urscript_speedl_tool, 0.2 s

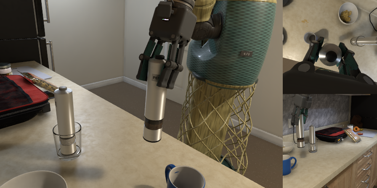R 41 142 451, -24 94 -25, -74 0 68, 46. Camera 434, 2 38 92, 100 -5 0

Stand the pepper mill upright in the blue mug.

speedl(in_tool([0.047, -0.227, 0.024, 0.16, 0.02, -0.43]), a=5)
rq_move(173)
